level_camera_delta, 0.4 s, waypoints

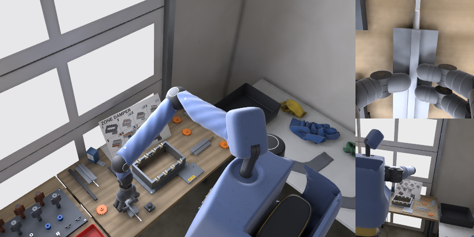R -180 1717 980, 0 100 0, -74 -1 -67, 5, tips 0 -16 159, 15 11 160, -15 11 161. Base. Camera 1736, 4 72 69, 100 -5 0

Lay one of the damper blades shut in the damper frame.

R504481507500499500495t500507497i500495498m500494498 B500500500
